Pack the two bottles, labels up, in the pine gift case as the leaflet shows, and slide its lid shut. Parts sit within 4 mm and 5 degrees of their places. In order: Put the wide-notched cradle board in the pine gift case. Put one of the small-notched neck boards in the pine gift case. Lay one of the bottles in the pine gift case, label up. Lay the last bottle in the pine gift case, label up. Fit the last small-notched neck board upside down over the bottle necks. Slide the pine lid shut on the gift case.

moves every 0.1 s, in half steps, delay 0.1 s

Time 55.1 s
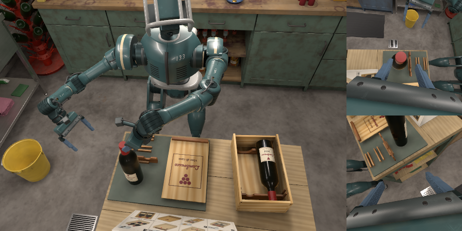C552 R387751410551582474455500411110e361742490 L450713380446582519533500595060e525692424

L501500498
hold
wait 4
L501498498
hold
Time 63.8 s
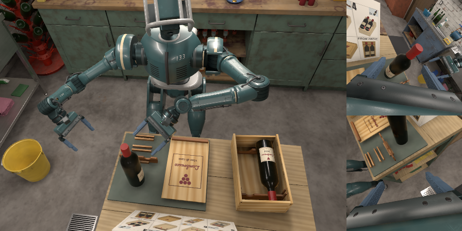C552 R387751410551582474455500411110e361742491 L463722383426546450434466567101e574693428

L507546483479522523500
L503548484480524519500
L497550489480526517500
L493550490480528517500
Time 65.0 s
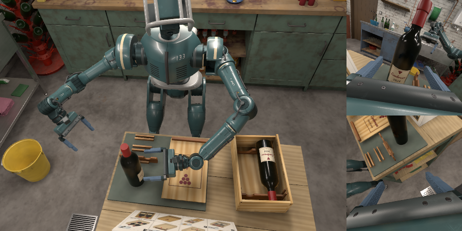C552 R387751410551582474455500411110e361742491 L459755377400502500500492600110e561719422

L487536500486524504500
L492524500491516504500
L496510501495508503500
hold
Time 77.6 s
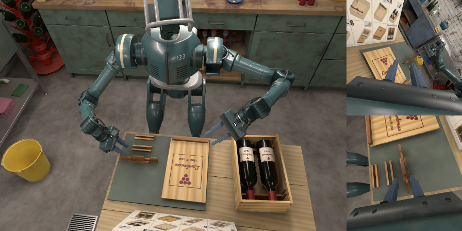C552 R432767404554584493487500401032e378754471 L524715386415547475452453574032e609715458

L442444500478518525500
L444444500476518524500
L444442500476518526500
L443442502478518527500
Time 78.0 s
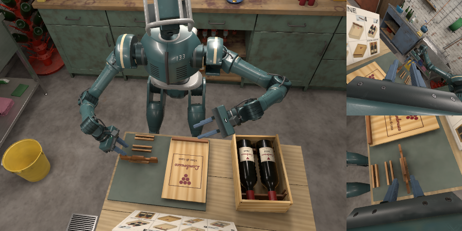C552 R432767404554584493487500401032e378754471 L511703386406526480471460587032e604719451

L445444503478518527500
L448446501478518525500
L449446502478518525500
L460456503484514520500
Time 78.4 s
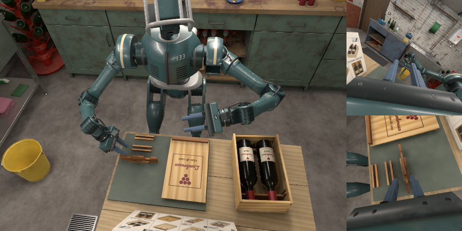C552 R432767404554584493487500401032e378754471 L500691386401506491489471595032e595723442

L472472502490508514500
L487486502494504507500
L496494501
hold
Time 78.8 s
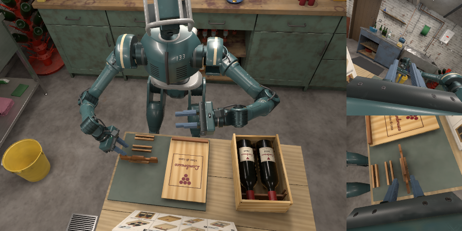C552 R432767404554584493487500401032e378754471 L496687387400500495495476597032e592725439

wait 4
L501502498
hold
hold
hold
R509512498
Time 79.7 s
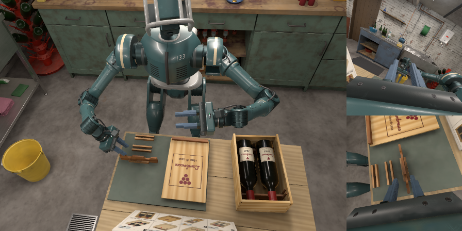C552 R432767404554584493487500401032e378754471 L496687386400500495495476597032e592725439

R516526496
R522536496
R524536497
R524538497
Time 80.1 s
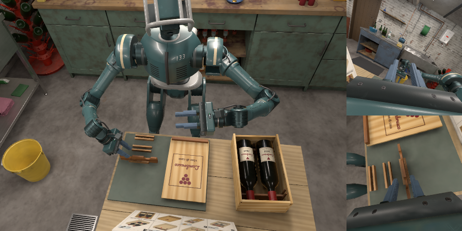C552 R436773403554584493487500401032e380756472 L496687386400500495495476597032e591725439

R524538497
R521534498
R518526497
R509516498
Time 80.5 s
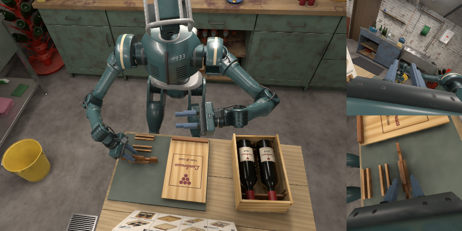C552 R441780403554584493487500401032e383759472 L496687386400500495495476597032e591725439

R504506499
hold
R500500500500500500468
hold
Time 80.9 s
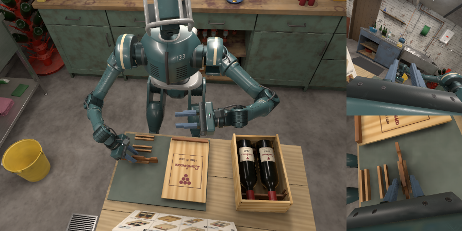C552 R441781403554584493487500401032e383759472 L496687386400500495495476597032e591725439

hold
hold
hold
hold
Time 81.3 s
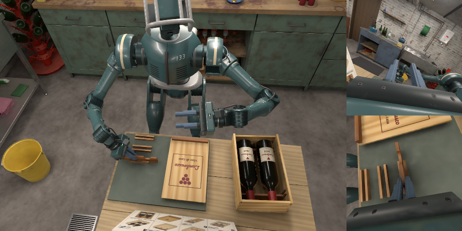C552 R441781403554584493487500401007e383759472 L496687386400500495495476597032e591725439

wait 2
R500478500
R501458498e502492486
R505442497500500494500e505490483
R511434497501500488500e506490481
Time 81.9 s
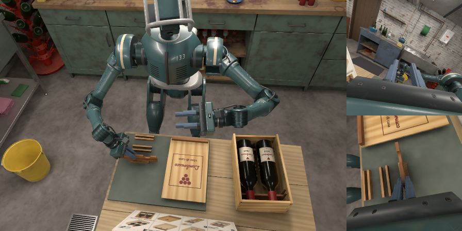C552 R441776402554584493487500401007e383758470 L496687386400500495495476597032e591725439

R519428493502500478500 Le505496504
R528426489503500468500
R531430488503500461500
R531430488503500461500
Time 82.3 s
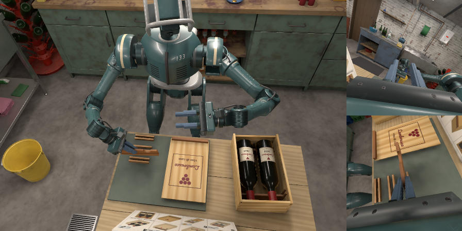C552 R446760401569572494488504401007e386757466 L496687386400500495495476597032e592724439

R532432489503502461500
R533430487504502459500
R533432487504500459500
R531430486504500459500
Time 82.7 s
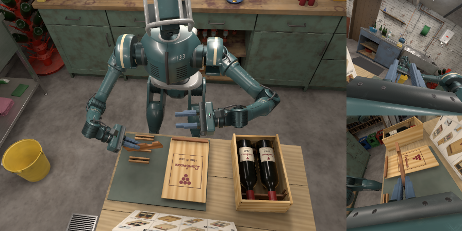C552 R453746398587549495489510401007e391758463 L496687386400500495495476597032e592725439

R533428487504500459500e538512484
R533430487503500461500e542512483
R534430485505502462500
R532428482505502460500
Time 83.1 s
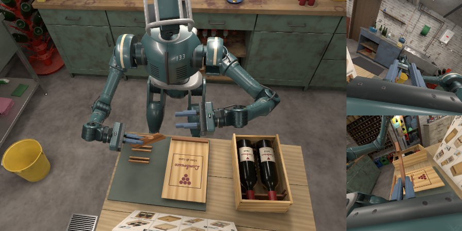C552 R460731395597522496493515401007e399760459 L496687386400500495495476597032e592724439

R532428482504500459500
R532428484504502459500
R530428484505502462500
R530426484505502460500
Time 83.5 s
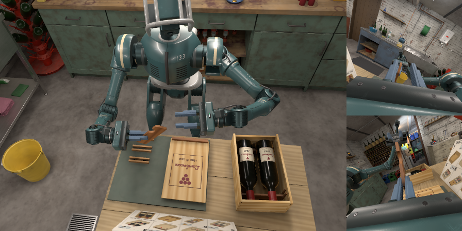C552 R467715392600493495497519402007e408762456 L496687386400500495495476597032e592725439

R530426482504502459500
R528428483503502461500e562504489
R526428483505502462500e564502489
R525432484504504464500e561500491
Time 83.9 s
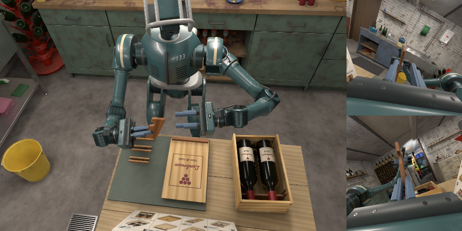C552 R473700388594465494502522403007e421762453 L496687386400500495495476597032e592725439

R520446487505504470500
R513462491502502480500
R506482495501500490500
R501494498501500496500
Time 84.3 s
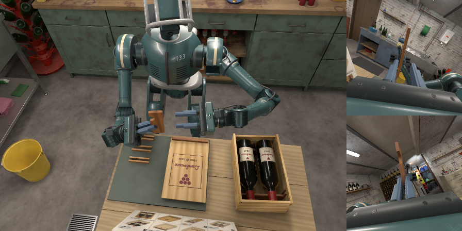C552 R476690386586449492505524403007e428761452 L496687386400500495495476597032e592725439

hold
hold
L487498496
L473496492
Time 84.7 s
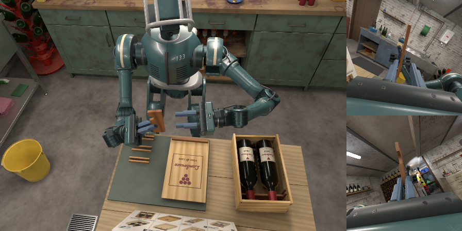C552 R476689385585448491505524403007e428761452 L496687386400500495495476597032e592725439

L461496491499498502500
L459494492
L460496495
L464498496
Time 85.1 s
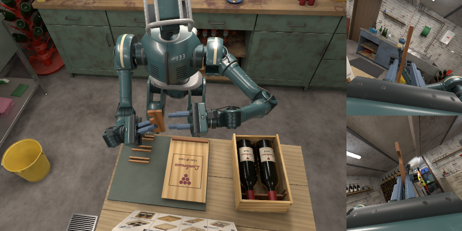C552 R476689386585448491505524403007e428761452 L488686384400499494494476597032e586724434

L468500497
L473500498
L484500499
hold
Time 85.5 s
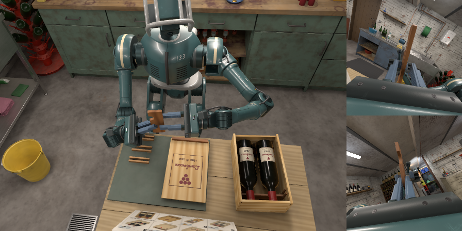C552 R476689385585448491505524403007e428761452 L482686384400499494494476597032e583723432

hold
L502500501500500500468
hold
hold
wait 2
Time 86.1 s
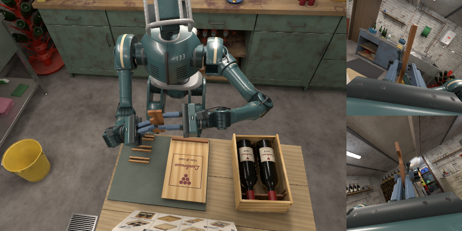C552 R476689386585448491505524403007e428761452 L482686384400499494494476597032e583723432

hold
hold
hold
hold
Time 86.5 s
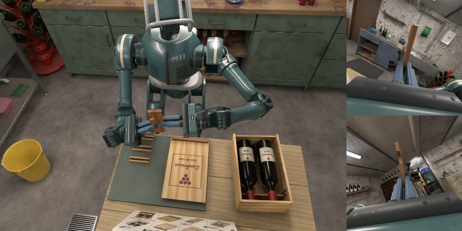C552 R476689386585448491505524403007e428761452 L482686384400499494494476597007e583723432

hold
L500500500500500500500
hold
hold
R500500500500500500524
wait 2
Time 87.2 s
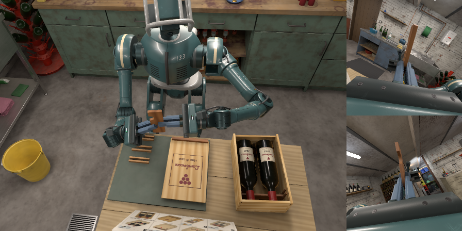C552 R476689385585448491505524403009e428761452 L482686384400499493494476597007e583723432

hold
hold
hold
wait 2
R483510501
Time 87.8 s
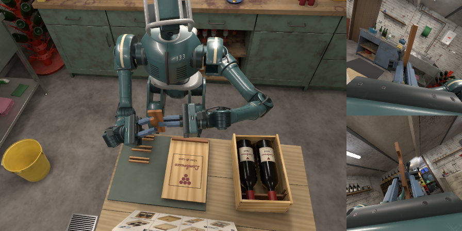C552 R476689385585448491505524403031e428761452 L482686384400499493494476597007e583723432

R463524504499500502500
R448540508502500509500
R445550511503502520500 L502500501501500498500
R452552513502504528500 L513510498500502494500
